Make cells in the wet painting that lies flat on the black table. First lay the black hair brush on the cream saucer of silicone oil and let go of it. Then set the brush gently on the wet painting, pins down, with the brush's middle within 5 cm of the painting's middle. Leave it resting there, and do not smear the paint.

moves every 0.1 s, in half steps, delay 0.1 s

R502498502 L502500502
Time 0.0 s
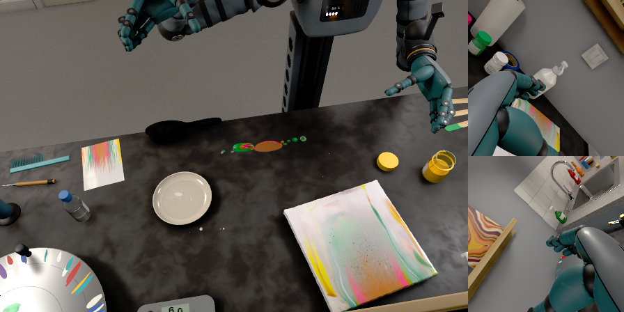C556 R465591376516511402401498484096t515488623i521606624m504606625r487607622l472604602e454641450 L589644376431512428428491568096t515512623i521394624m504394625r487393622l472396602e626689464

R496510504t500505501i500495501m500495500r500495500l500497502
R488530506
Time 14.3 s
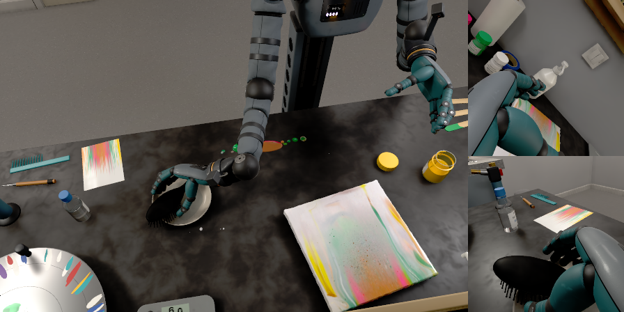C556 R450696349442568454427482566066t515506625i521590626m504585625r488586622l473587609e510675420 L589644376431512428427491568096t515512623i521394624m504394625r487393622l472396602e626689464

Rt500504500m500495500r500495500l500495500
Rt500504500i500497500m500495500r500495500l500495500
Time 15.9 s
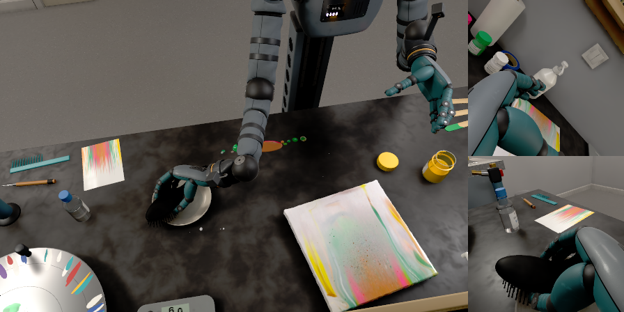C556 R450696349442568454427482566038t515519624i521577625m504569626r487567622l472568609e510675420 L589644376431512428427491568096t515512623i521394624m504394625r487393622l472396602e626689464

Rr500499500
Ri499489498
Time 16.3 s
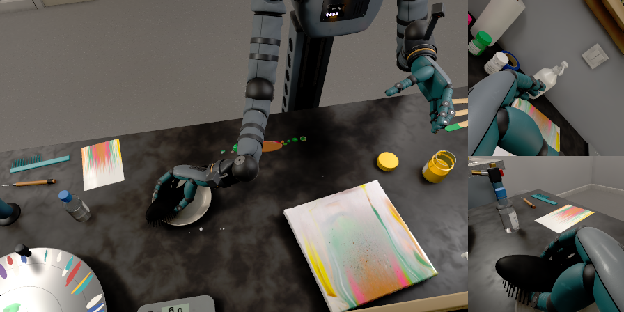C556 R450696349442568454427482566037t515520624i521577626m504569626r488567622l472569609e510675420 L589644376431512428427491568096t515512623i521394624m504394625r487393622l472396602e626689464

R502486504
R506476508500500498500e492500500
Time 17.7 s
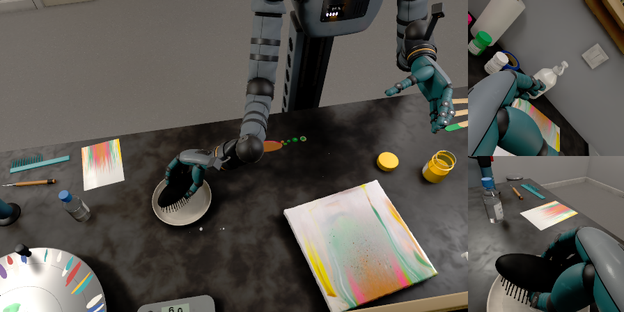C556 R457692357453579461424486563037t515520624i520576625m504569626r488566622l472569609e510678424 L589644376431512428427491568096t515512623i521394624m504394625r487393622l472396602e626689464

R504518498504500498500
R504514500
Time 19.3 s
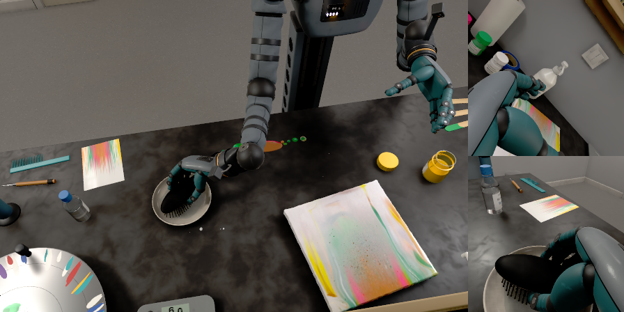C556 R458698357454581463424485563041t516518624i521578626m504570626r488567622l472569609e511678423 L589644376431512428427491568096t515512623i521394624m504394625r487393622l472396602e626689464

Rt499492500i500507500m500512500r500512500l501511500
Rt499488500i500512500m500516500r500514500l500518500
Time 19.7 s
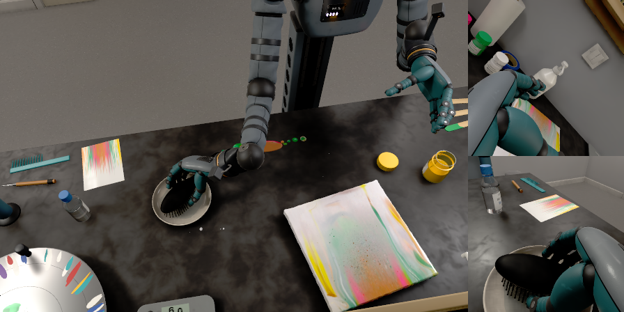C556 R458698357454581463424485563058t515511625i521586626m504582626r487578622l472583610e511678423 L589644376431512428427491568096t515512623i521394624m504394625r487393622l472396602e626689464

Ri500507499m500509499l500508497
Ri500500499r500506499
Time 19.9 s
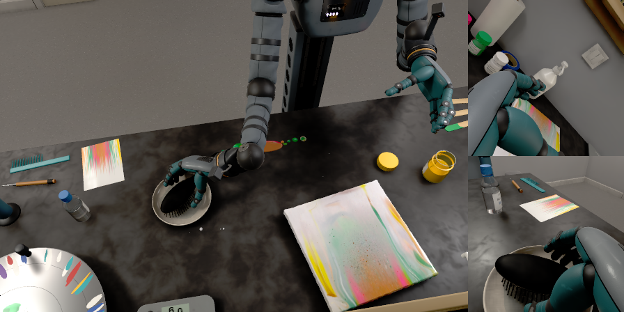C556 R458698357454581463424485563078t515501625i521597626m504592626r487591622l473592608e511678423 L589644376431512428427491568096t515512623i521394624m504394625r487393622l472396602e626689464

R502492502i500497500
R502480504
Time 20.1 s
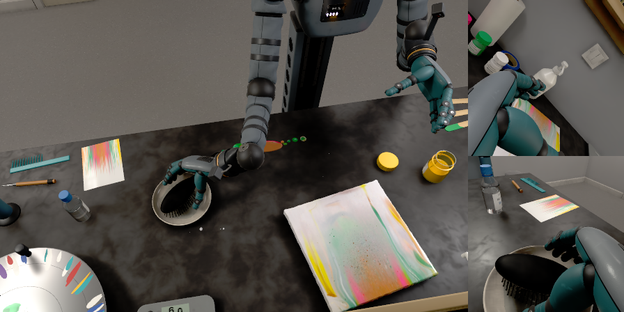C556 R458698357454581463424485563085t515497625i521598625m504596625r487596622l473596607e511678423 L589644376431512428427491568096t515512623i521394624m504394625r487393622l472396602e626689464

R504470504t500501500
R506464506
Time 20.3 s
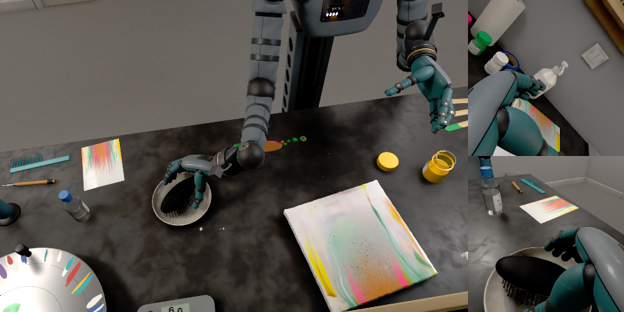C556 R458696357454581463424485563084t515497625i521597626m504596625r487597621l472597606e511678423 L589644376431512428427491568096t515512623i521394624m504394625r487393622l472396602e626689464

R506462506
R506466506
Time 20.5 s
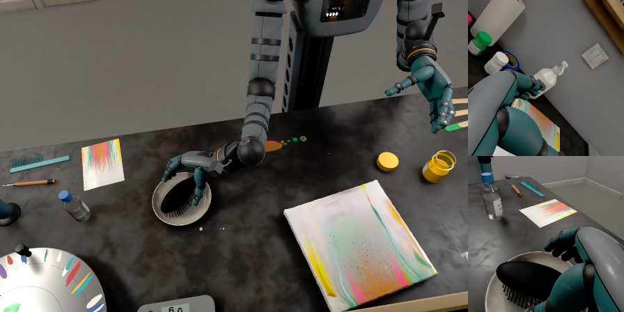C556 R459693357454581463424485563083t515497625i521596626m504596625r487597621l472597606e511677423 L589644376431512428427491568096t515512623i521394624m504394625r487393622l472396602e626689464

R504476504
hold
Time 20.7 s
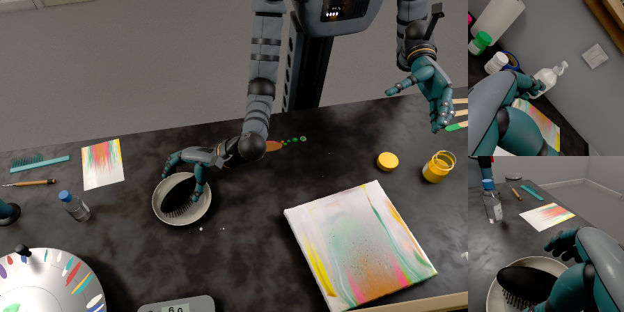C556 R459689357454581463423485563083t515498625i521596626m504596625r487597621l472597606e511677422 L589644376431512428427491568096t515512623i521394624m504394625r487393622l472396602e626689464

hold
hold
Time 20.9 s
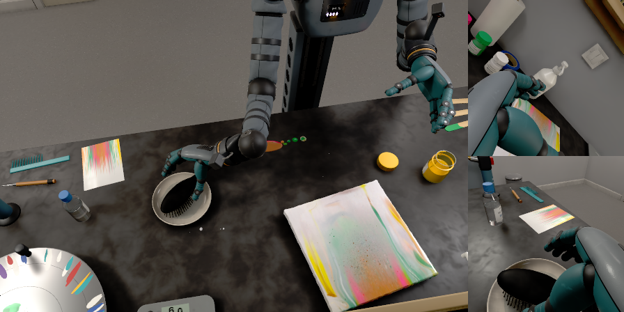C556 R459688357454581463424485563083t515498625i521596626m504596625r487597621l472597606e511677422 L589644376431512428427491568096t515512623i521394624m504394625r487393622l472396602e626689464

R498514500t500504500i500497500m500495500r500494500l500496502
R496530500498502502500
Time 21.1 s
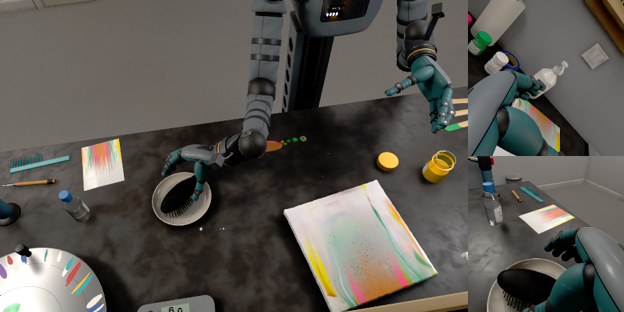C556 R459688357454581463424485563083t515498625i521596626m504596625r487597621l472597606e511677422 L589644376431512428427491568096t515512623i521394624m504394625r487393622l472396602e626689464

R496536500t500504500i500497500m500495501r500494500l500496502
R496532500496502502500t500504500i501497500m500495501r500494500l500496501
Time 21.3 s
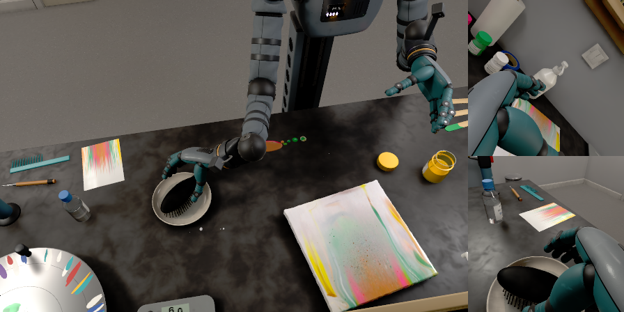C556 R459691357453580463424485563077t515501625i520594626m504593625r487592621l472594607e511677422 L589644376431512428427491568096t515512623i521394624m504394625r487393622l472396602e626689464

R498526500t500504500m500495500r500494500l500495501
R500520502498502500500t500504500i500497500m500495500r500495500l500495501
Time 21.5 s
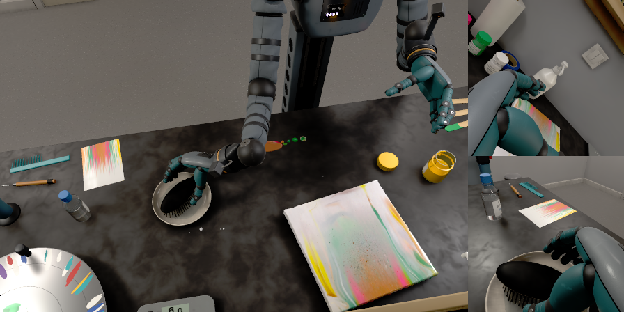C556 R458695357453580462425485564073t515503625i521592626m504590626r487589621l472591609e511678423 L589644376431512428427491568096t515512623i521394624m504394625r487393622l472396602e626689464

R500510502t500504500i500497500m500495500r500495500l500498500
Rt500504500i500497500m500495500r500495500l500501499
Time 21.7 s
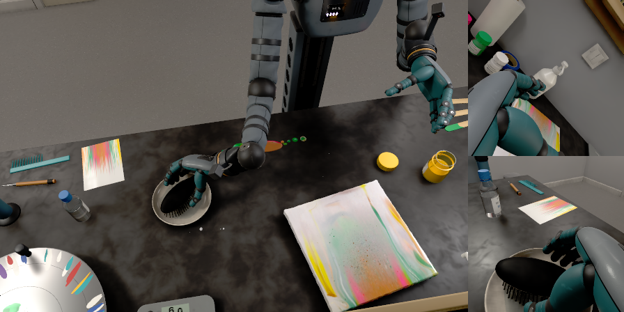C556 R458697357452579462425486565068t515505625i521590626m504587626r487585621l473585610e511678423 L589644376431512428427491568096t515512623i521394624m504394625r487393622l472396602e626689464

Rt500504500i500497500m500495500r500495500l499503498
Rt500504500i500497500m500495500r500495500l499504498
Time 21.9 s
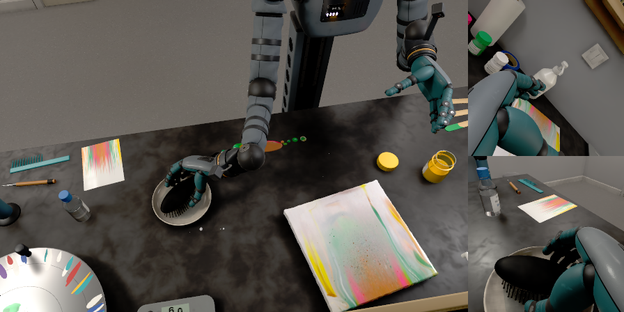C556 R458698357452579462425486565063t515508625i521588626m504583626r487582621l473582611e511678423 L589644376431512428427491568096t515512623i521394624m504394625r487393622l472396602e626689464

Rt500504500i500497500m500494500r500495500l499504498
Rt500504500i500497500m500494500r500495500l499508498
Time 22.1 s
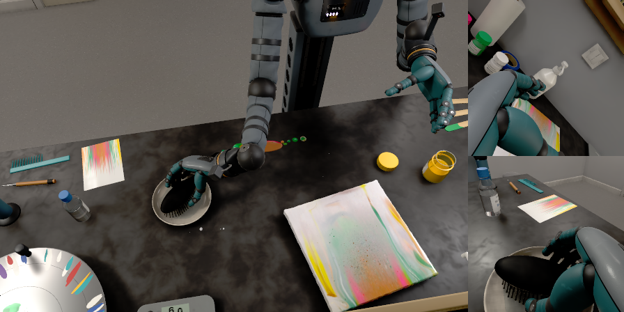C556 R458698357452579462425486565058t515510625i521587626m504580626r487579621l473582611e511678423 L589644376431512428427491568096t515512623i521394624m504394625r487393622l472396602e626689464

Rt500504500i500497500m500494500r500495500
Rt500504500i500496500m500494500r500495500
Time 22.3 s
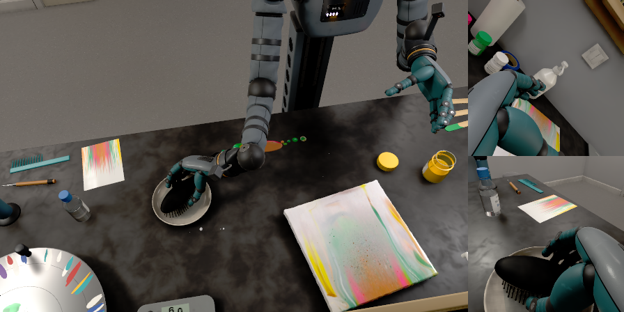C556 R458698357452579462425486565053t515512625i521585626m504576626r488576621l473584611e511678423 L589644376431512428427491568096t515512623i521394624m504394625r487393622l472396602e626689464

Rt500504500i500496500m500494500r500495500
Rt500504500i500496500m500494500r500495500
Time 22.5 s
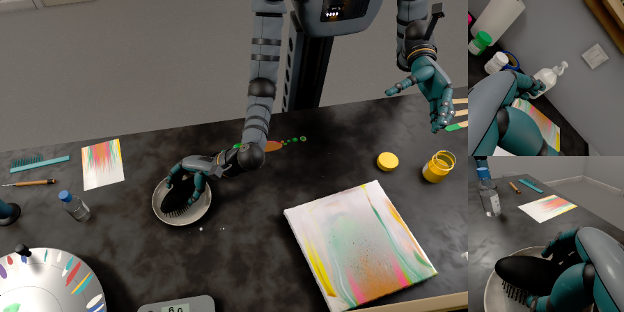C556 R458698357452579462425486565048t515515625i521583626m504573626r488573621l472590609e511678423 L589644376431512428427491568096t515512623i521394624m504394625r487393622l472396602e626689464

Rt500504500i500495500m500494500r500495500
Rt499500500i500495500m500499500r500495500
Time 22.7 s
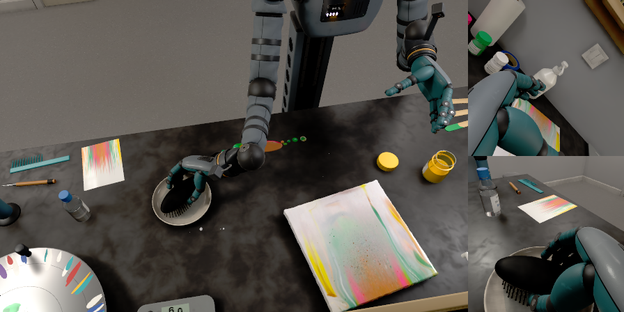C556 R458698357452579462425486565043t515517625i521580626m504569626r488569621l472590609e511678423 L589644376431512428427491568096t515512623i521394624m504394625r487393622l472396602e626689464

Ri500494500m500500499r500495500
Rt500501500i500499500m500497499r500498500
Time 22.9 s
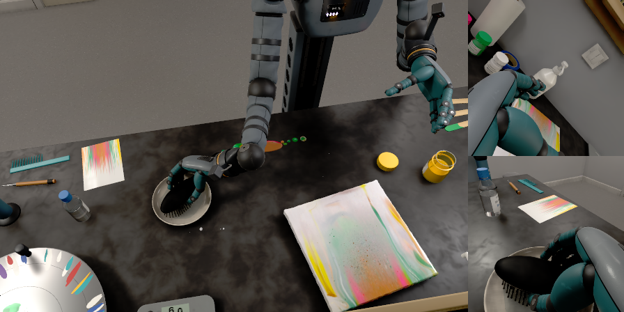C556 R458698357452579462425486565041t515517625i521577626m504568626r488566621l472590609e511678423 L589644376431512428427491568096t515512623i521394624m504394625r487393622l472396602e626689464

Rt501509499i500497499m500495499r500501500
Rt501517497i500494498m500494498
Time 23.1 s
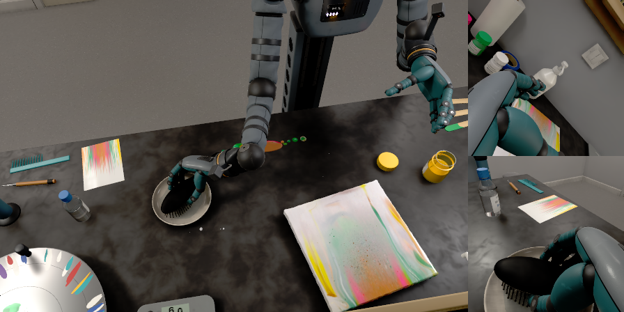C556 R458698357452579462425486565041t515515625i521576626m504568626r488564621l472590609e511678423 L589644376431512428427491568096t515512623i521394624m504394625r487393622l472396602e626689464

Rt501522496i500490498m500493498l500499500
Rt501520496
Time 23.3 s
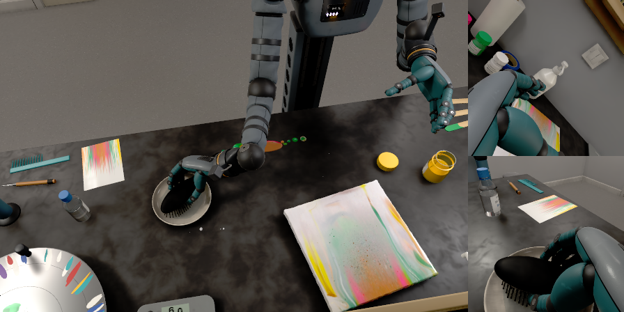C556 R458698357452579462425486565038t515518625i521576625m504567626r488565621l472590609e511678423 L589644376431512428427491568096t515512623i521394624m504394625r487393622l472396602e626689464

Ri499490499m501492498r500499500
Rl500498500
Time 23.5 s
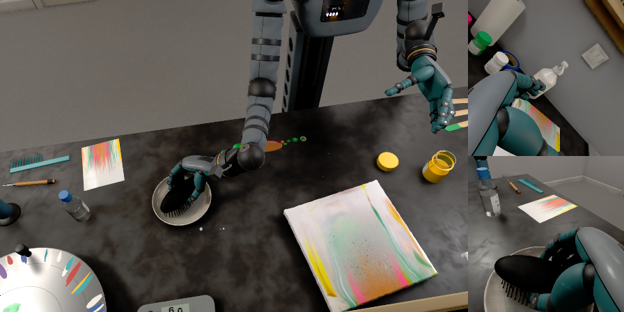C556 R458698357452579462425486565037t516519624i521576625m503567626r488566621l472589609e511678423 L589644376431512428427491568096t515512623i521394624m504394625r487393622l472396602e626689464

hold
hold
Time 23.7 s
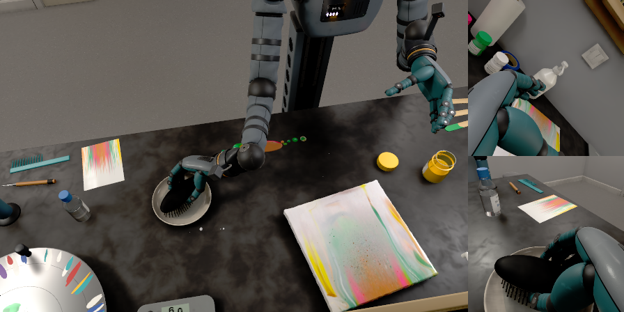C556 R458698357452579462425486565037t516519624i521576626m504568626r488565621l472588609e511678423 L589644376431512428427491568096t515512623i521394624m504394625r487393622l472396602e626689464

R500482502
R500462502l500499500
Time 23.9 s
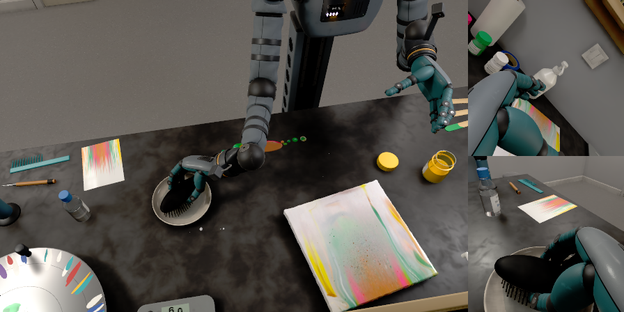C556 R458698357452579462425486565037t516519624i521576626m504568626r488565621l472587609e511678423 L589644376431512428427491568096t515512623i521394624m504394625r487393622l472396602e626689464

R502444502500498500500
R508432500500494500500
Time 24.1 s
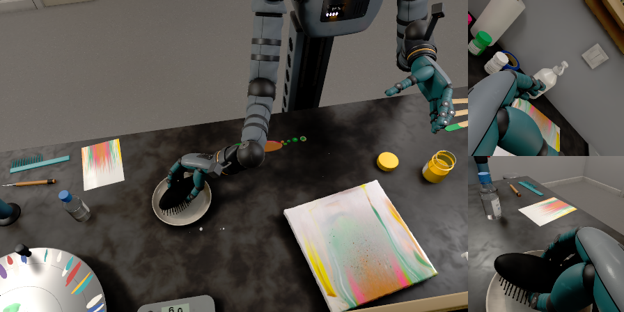C556 R458694357452579462425486565037t516519624i520575626m504568626r488565621l472587609e511677423 L589644376431512428427491568096t515512623i521394624m504394625r487393622l472396602e626689464

R528430494500486500500m500491497l500499500e500492490
R554438486500476502500e508496494
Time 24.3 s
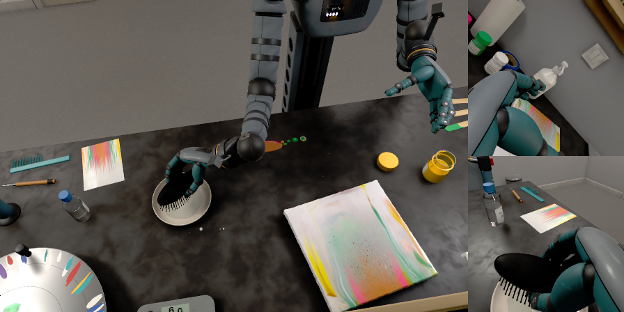C556 R458687356453580461424486563037t516519624i520575626m504568626r488565621l472586609e511676421 L589644376431512428427491568096t515512623i521394624m504394625r487393622l472396602e626689464

R576460478500470502500
R588486473500468500500
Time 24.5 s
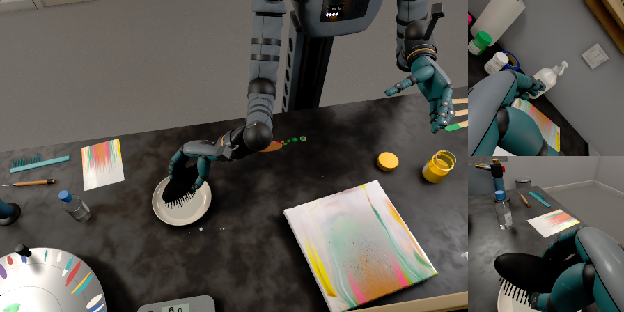C556 R464680354457579457419486556037t516519624i520575626m504568626r488565621l472585609e512676421 L589644376431512428427491568096t515512623i521394624m504394625r487393622l472396602e626689464

R590498471500466500500
R588500473500464500500t500518496i501490498l500499500
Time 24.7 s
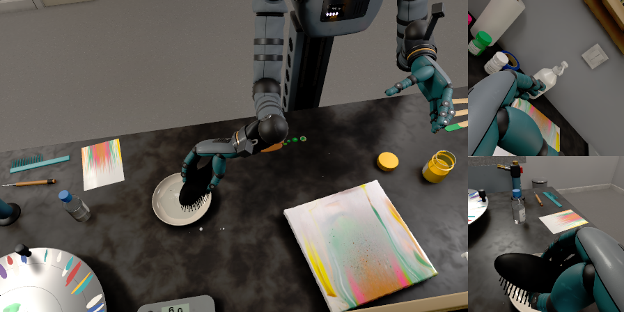C556 R474678351462579452412485546037t516519624i520575626m504568626r488565621l472585609e515677422 L589644376431512428427491568096t515512623i521394624m504394625r487393622l472396602e626689464

R582500475500464500500
R578498476500466500500
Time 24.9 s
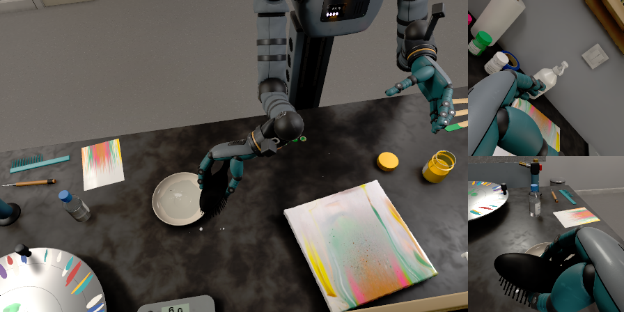C556 R484678348469579448407485533037t516519624i521575626m504568626r488565621l472585609e519678423 L589644376431512428427491568096t515512623i521394624m504394625r487393622l472396602e626689464

R576498476500466498500
R576500476500464498500e512502506
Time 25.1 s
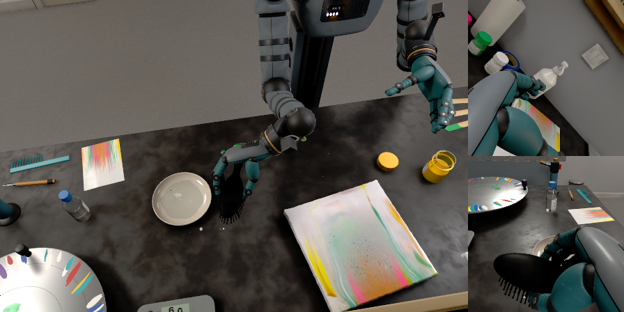C556 R493678345476579444403485521037t515519624i522575625m504567626r488565621l472584609e521679424 L589644376431512428427491568096t515512623i521394624m504394625r487393622l472396602e626689464

R574500478500464500500e508502504
R572498478500464500500e498500500
